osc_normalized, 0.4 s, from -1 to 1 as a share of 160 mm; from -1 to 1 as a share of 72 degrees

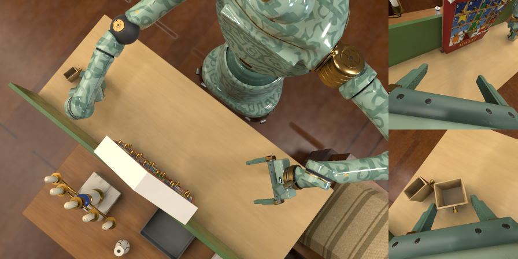R 576 -407 42, -39 -39 -84, -70 71 0, 76. L 500 261 250, 53 -47 -71, -66 -75 0, 110. Base. Camera 569 84 1335, -8 -6 -100, -62 79 0

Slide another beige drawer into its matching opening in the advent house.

[0.001, 0.000, -0.005, 0.000, 0.000, 0.000, 0.35, 0.000, 0.000, 0.000, 0.000, 0.000, 0.000, -1.00, 0.000, 0.000, 0.000]
